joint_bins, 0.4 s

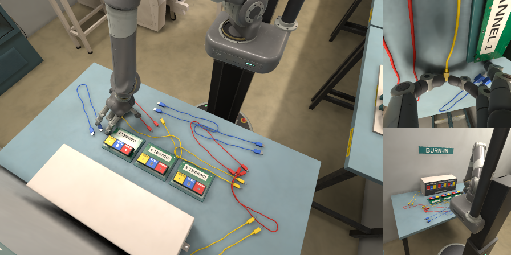R joints 40 52 3 114 -109 18 73, 448 -386 16, 9 -37 -93, 96 -20 17, 5, tips 0 -17 159, 30 94 177, 0 11 161, -30 94 177. Torso joints 902. Base. Camera 778 136 839, -44 -20 -87, -43 90 1

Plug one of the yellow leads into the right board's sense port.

129 130 129 127 124 129 131 15 128 120 132 128 128 128 128 139 133 128 129 127 128 128 128 128
